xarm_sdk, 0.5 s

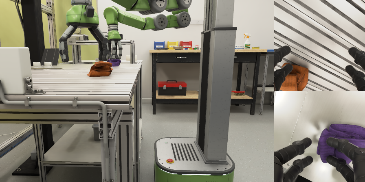R 463 51 853, -8 15 -99, 45 -88 -17, 25, tips 19 -21 147, 18 20 146, -18 20 147, -18 -20 146. L 471 617 872, 0 0 -100, 86 51 0, 100, tips 19 58 147, 18 -58 147, -18 -58 147, -18 58 147. Base. Camera 275 1265 891, 5 -98 -19, -100 -5 -1
right.set_servo_cartesian([462.8, 50.7, 853.2, -170.3, 0.3, 27.0])
right.set_gripper_position(167)
right.move_thumb(18.8, -20.6, 146.8)
right.move_index(18.4, 20.1, 146.3)
right.move_middle(-18.4, 20.2, 146.6)
right.move_ring(-18.4, -20.2, 146.3)
left.set_servo_cartesian([471.2, 617.3, 872.0, -180.0, 0.0, 120.6])
left.set_gripper_position(673)
left.move_thumb(18.6, 58.1, 146.6)
left.move_index(18.4, -57.7, 146.7)
left.move_middle(-18.4, -57.8, 146.7)
left.move_ring(-18.4, 57.9, 146.8)
base.move(0.0, 0.0, 0.0)

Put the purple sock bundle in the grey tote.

right.set_servo_cartesian([448.4, 80.6, 864.4, -170.4, 0.4, 26.4])
right.set_gripper_position(224)
right.move_thumb(18.8, -25.6, 146.7)
right.move_index(18.4, 26.1, 146.3)
right.move_middle(-18.4, 26.0, 146.7)
right.move_ring(-18.4, -26.3, 146.2)
left.set_servo_cartesian([471.2, 617.3, 871.9, -180.0, 0.0, 120.6])
left.set_gripper_position(672)
left.move_thumb(18.6, 57.6, 146.5)
left.move_index(18.4, -58.0, 146.7)
left.move_middle(-18.4, -57.6, 146.6)
left.move_ring(-18.4, 57.6, 146.5)
base.move(0.0, -0.1, 0.0)
